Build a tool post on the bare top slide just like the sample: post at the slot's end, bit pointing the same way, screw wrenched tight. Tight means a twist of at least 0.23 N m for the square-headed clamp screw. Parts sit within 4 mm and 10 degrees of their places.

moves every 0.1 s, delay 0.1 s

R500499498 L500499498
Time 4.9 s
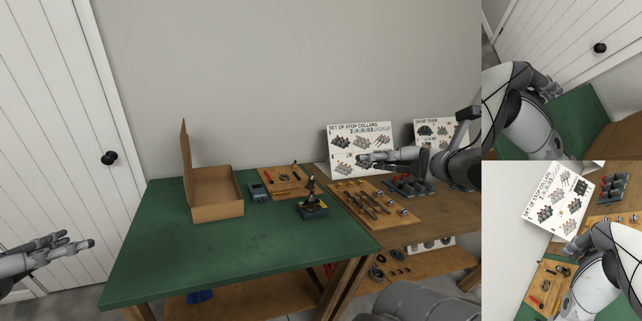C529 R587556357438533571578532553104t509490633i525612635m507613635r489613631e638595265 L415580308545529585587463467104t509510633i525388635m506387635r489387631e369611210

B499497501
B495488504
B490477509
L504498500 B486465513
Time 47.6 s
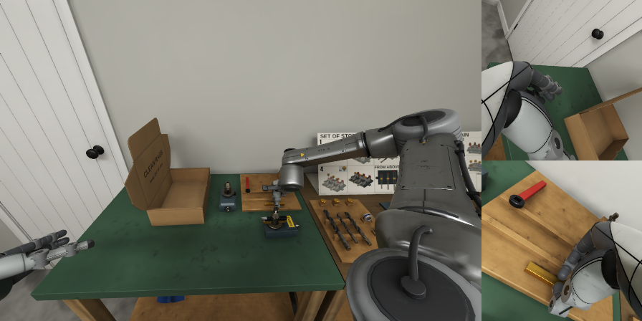C529 R538638401500600500499500600000t518539623i519562624m507549568r489547560e602538342 L415580308545529585587463467104t509510633i525388635m506387635r489387631e369611210

Rt500497500i500503500m500499503r500499503
Rt499494500i499506500m500498507r500499505
Rt499492500i499507500m500498508r500499506
Rm500500507r500499506
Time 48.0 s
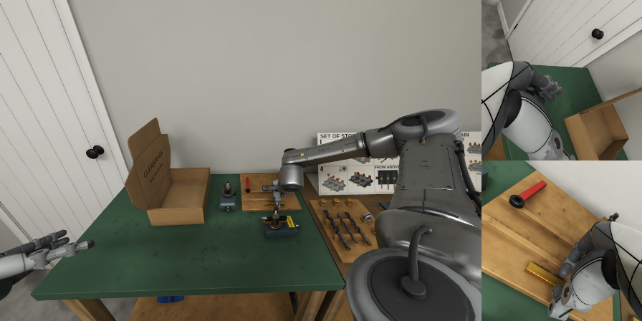C529 R538638401500600500499500600006t517535623i518567624m507547573r489546564e602538342 L415580308545529585587463467104t509510633i525388635m506387635r489387631e369611210

Rm500500505r500499505
Rr500498504
R500498499i500502500m500500502
R501497499
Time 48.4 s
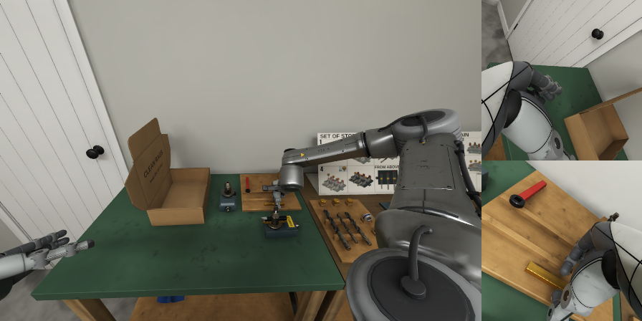C529 R538638401500600500499500600011t516530623i518569623m507547579r489544570e602538342 L415580308545529585587463467104t509510633i525388635m506387635r489387631e369611210

R504489498502500500500i499502500
R508481497
R515483497
R519491498499500500500i500499500
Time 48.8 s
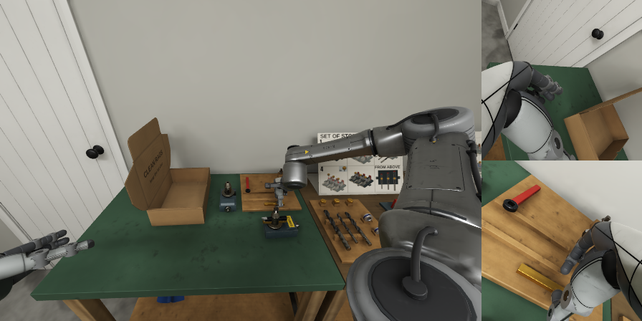C529 R541634400500600502499498600013t516530623i518571623m507547580r489543571e605536339 L415580308545529585587463467104t509510633i525388635m506387635r489387631e369611210

R514497499
hold
hold
hold
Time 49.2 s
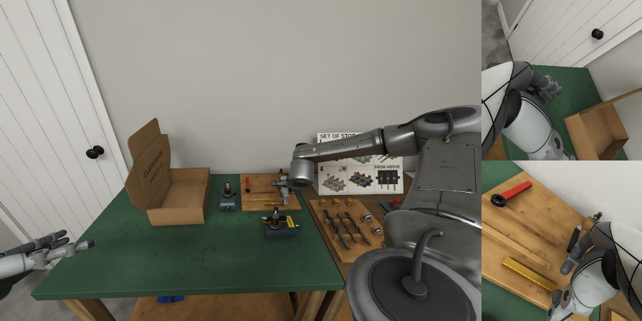C529 R545633400500600500499500600012t516530623i518571623m507547580r489543571e608534336 L415580308545529585587463467104t509510633i525388635m506387635r489387631e368611210

hold
hold
R501509498499498500500
R501518498499497500500
R501519499
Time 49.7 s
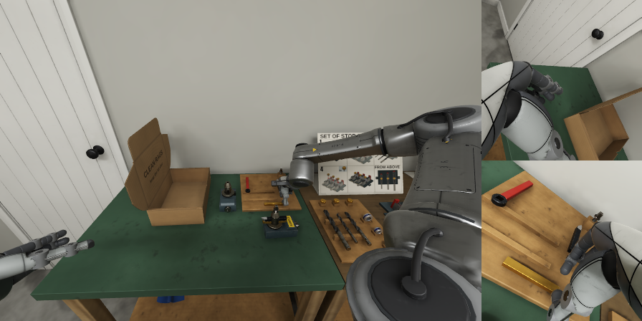C529 R545634400500600500498500600012t516530623i518571623m507547580r489543571e608535336 L415580308545529585587463467104t509510633i525388635m506387635r489387631e369611210

R500513499
R500506498501499500500
hold
hold
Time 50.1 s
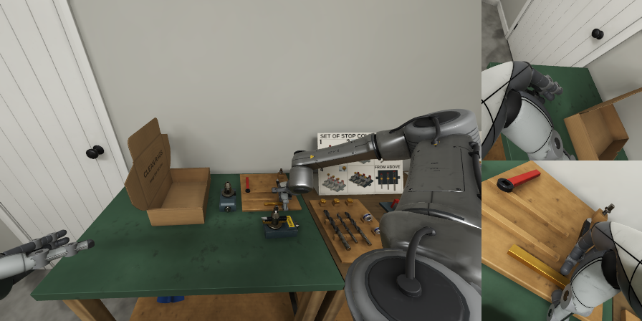C529 R545640400500600500496500600012t516530623i518571623m507547580r489543571e606537338 L415580308545529585587463467104t509510633i525388635m506387635r489387631e369611210

hold
Rt500503499i500499500
Rt501506500i501496501
hold
Rt501505500i501495500
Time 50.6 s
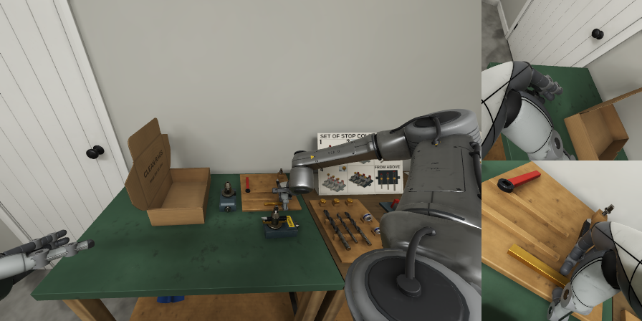C529 R546640400500600500495500600008t517534622i518570624m507547580r489543571e606537338 L415580308545529585587463467104t509510633i525388635m506387635r489387631e369611210

Rt501505500i500494500
Rt501505500i500494500
Rt501505500i500494500
Rt500501500i501494500
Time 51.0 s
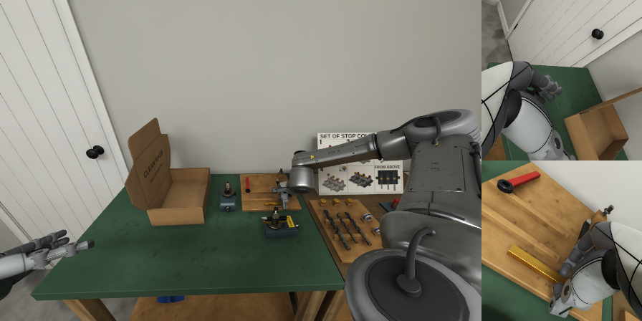C529 R546640401500600500496500600000t518540623i518566625m507547580r489543571e606537338 L415580308545529585587463467104t509510633i525388635m506387635r489387631e369611210

R500501498t500505498i501494497
Rt501514494i503485492m500500497r500500498
Rt503522489i505478486r500500497
Rt503523489i505478487m500500496r500500497
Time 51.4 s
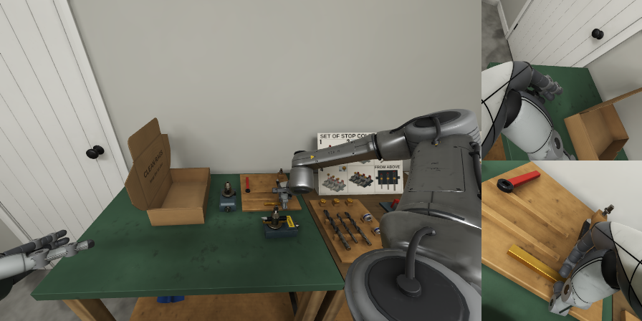C529 R546640400500600500496500600000t518541622i519564623m507547578r489543570e606537338 L415580308545529585587463467104t509510633i525388635m506387635r489387631e369611210

Rt503523489m500500497r500500497
R500494498t503523489m500500497r500500497
R499488498t503523489m500500497r500501497
R498478499501503500500t503523489m500500497r500501497
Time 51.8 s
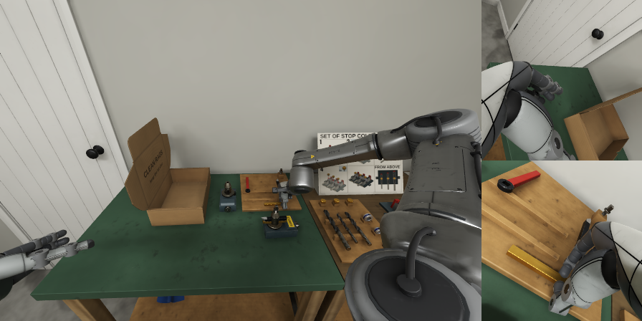C529 R546639400500600500496500600000t518542622i519564623m507547574r489544566e607537337 L415580308545529585587463467104t509510633i525388635m506387635r489387631e369611210

R497471498502506501500t503523489m500500497r500501497
R495467497504512501500t503523489m500500497r500501497
R492465496506517501500t503523489m500500497
R486461495509522502500t503523489m500501498r500501498e490493507
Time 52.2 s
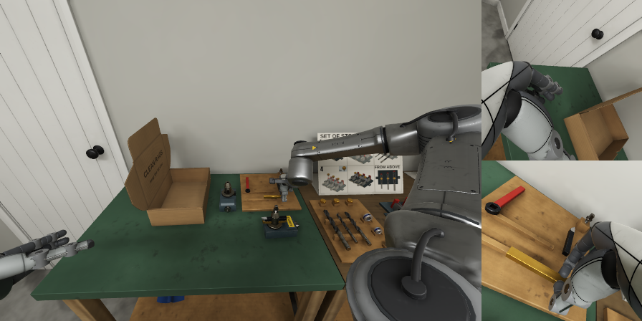C529 R544628400499600504508496600000t518542622i519564623m507547570r489545562e608534335 L415580308545529585587463467104t509510633i525388635m506387635r489387631e368611210

R479458493512526503500t503523489m500501498r500501499e483493514
R472459491513527505500t503523489m500502499r500501499
R466463489512528507500t503523489m500501499
R459468488510529509500t503523488
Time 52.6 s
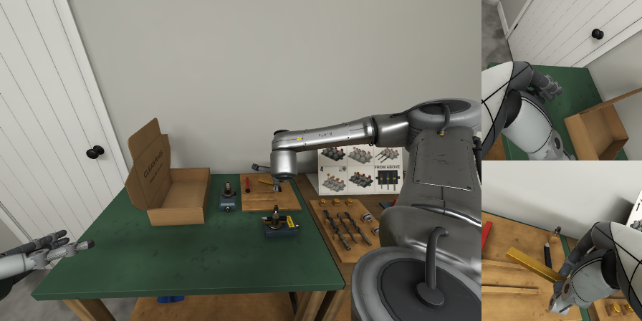C529 R535611398497598521544482588000t518542622i519564623m507549568r489546560e603531339 L415580308545529585587463467104t509510633i525388635m506387635r489387631e369611210

R453474488507529511500t503523488
R448483488502529511500t503523489
R446491487497529511500t503523489e434506532
R446500488492529509500t503523489e432505527
